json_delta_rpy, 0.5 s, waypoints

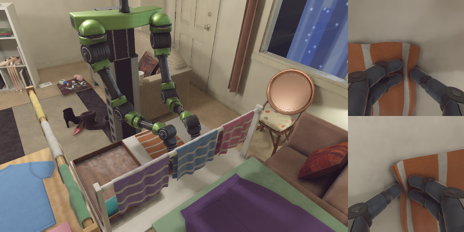R 665 -85 17, -2 0 -100, -100 9 2, 10, tips 0 -15 146, 12 13 147, -12 12 147. L 666 83 17, -2 0 -100, 100 0 -2, 11, tips 0 15 145, 12 -15 146, -12 -13 147. Base. Camera 1304 -610 1004, -63 50 -59, 60 80 5

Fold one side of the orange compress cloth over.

{"right": {"position": {"x": -0.9, "y": -0.2, "z": -1.6}, "rotation": {"roll": 0.0, "pitch": 0.3, "yaw": 0.0}, "grip": 0.00, "thumb": {"thumb_x": 0.0, "thumb_y": 10.1, "thumb_z": -0.2}, "index": {"index_x": 0.0, "index_y": -10.9, "index_z": -0.3}, "middle": {"middle_x": 0.0, "middle_y": -11.1, "middle_z": -0.3}}, "left": {"position": {"x": -0.1, "y": 0.1, "z": -1.3}, "rotation": {"roll": 0.0, "pitch": 0.1, "yaw": 0.0}, "grip": 0.00, "thumb": {"thumb_x": 0.0, "thumb_y": -9.4, "thumb_z": 0.1}, "index": {"index_x": 0.0, "index_y": 8.9, "index_z": 0.1}, "middle": {"middle_x": 0.0, "middle_y": 9.1, "middle_z": 0.0}}, "base": {"forward": 0.0, "left": 0.7, "turn_left": 0.0}}
